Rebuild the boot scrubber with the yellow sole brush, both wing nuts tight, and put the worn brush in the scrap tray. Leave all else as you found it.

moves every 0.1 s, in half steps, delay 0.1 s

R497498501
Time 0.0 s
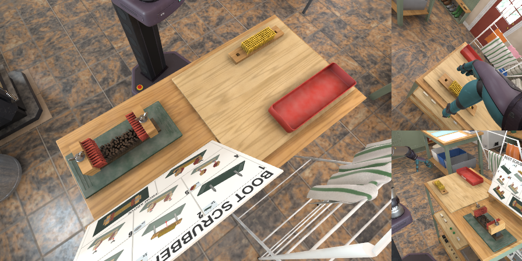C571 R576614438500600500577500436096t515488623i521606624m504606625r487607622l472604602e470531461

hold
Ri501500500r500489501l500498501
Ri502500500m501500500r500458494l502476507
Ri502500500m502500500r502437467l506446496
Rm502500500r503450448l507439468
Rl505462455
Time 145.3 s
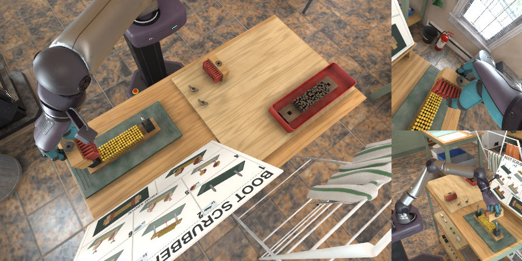C571 R423618282500600501418501443052t515511624i524578625m506578625r490543556l478542551e483567381

R481516493
R494506498499500502500
hold
hold
hold
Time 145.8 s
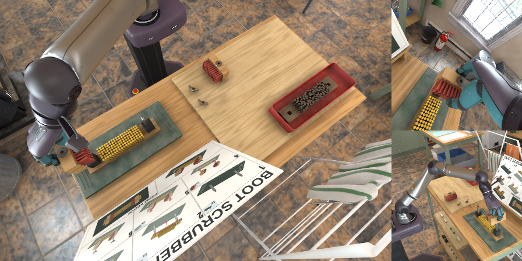C571 R419621280500600500417500444052t515511624i524578625m506578625r490543556l478542551e480569377

hold
R501498503
hold
hold
R501498503
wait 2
R500500504
R500504504502500497500
R500510504503498495500
R501512503t503530494
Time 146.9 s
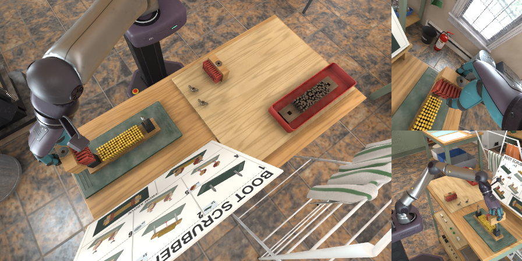C571 R419621280500600501417500444052t515511624i524578625m506578625r490543556l478542551e480569377

R501512503
R501512503
R501512503
R499512502
R501512503
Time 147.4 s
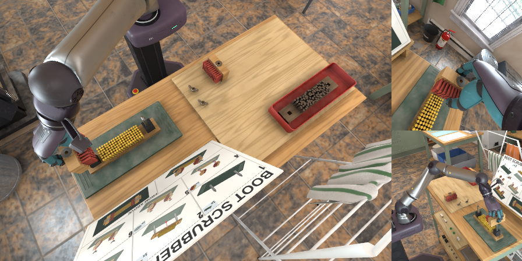C571 R420624280502600502418503443052t515511624i524578625m506578625r490543556l478542551e480569377

R501512503
R501512503
R499512502
R499512502
R499510502
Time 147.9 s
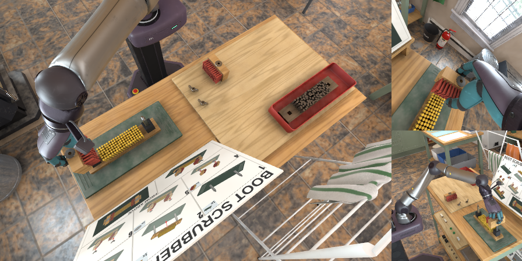C571 R420627280502600502418502443052t515511624i524578625m506578625r490543556l478542551e480570377

hold
hold
hold
R500510504
R500522504
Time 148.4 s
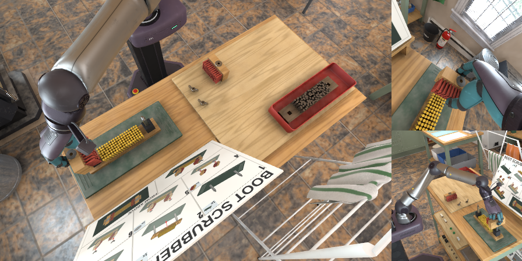C571 R420629280502600502418502443052t515511624i524578625m506578625r490543556l478542551e480570376

R501532503
R501530503
R501526503
R501520503
R501520503
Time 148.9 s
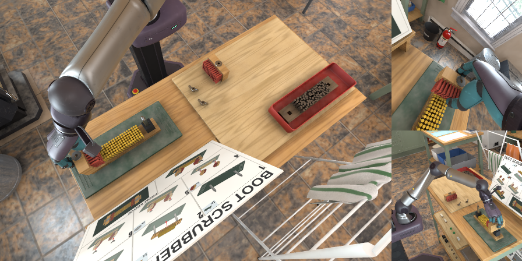C571 R419635280502600502418502443052t515511624i524578625m506578625r490543556l478542551e481572376

R501522503
R501518503
R501510503t501523496i499488498m500488497
R501504503t500508500i500496500m500496500
Rt500499500i500501500m500501500
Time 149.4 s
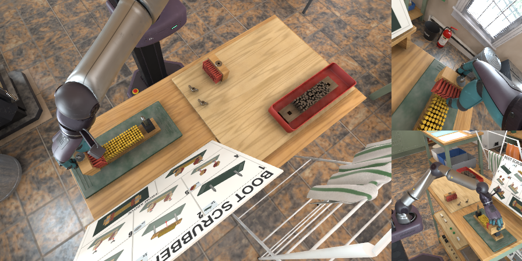C571 R420639280502600502418502443053t515511624i524578625m506578625r490543556l478542551e482573375

Rt500497500i500503500m500503500
R501500503t500495500i500505500m500505500
Rt500492500i500510500m500510500r500500503l500499504
Rt500496500i500508500m500508500r500499504l500499503
Ri500504500m500504500r500498507l501498506
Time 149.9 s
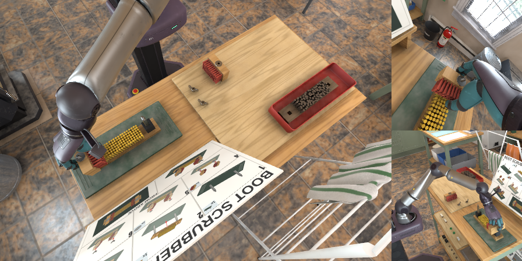C571 R420640281502600502418503443069t515504625i524587626m506587626r490543558l478541553e482573375

R498494503t500501500r500499504l500499503
R498476503t500501500r500501503l500500503
R499452502r500500502l500500502
R499430502r500500502
R504420505t500498500i500503500m500503500e496482514
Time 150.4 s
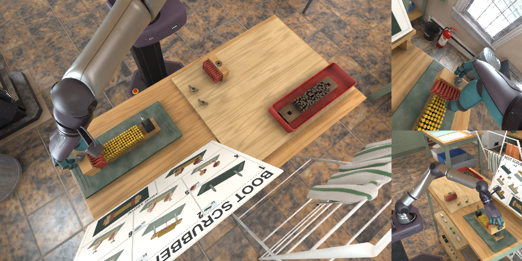C571 R420635281502600502418502443070t515504625i524589626m506589625r490541564l478540558e481572375

R517430518r500499501l501500501
R536448533t500498500r500499501
R563472554
R584488573r500500501
R600500585
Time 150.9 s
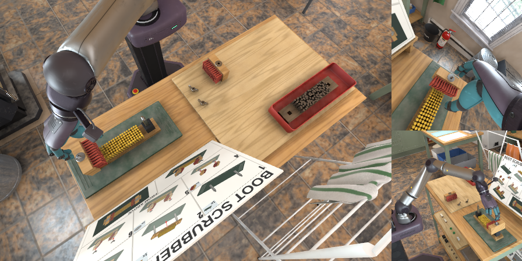C571 R427623287502600502418502443075t515502625i524592626m506592625r490540565l479539559e484567382

R602504589e574480600
R603504592500500500500
R603504592
R604502590500500500500
R604504590
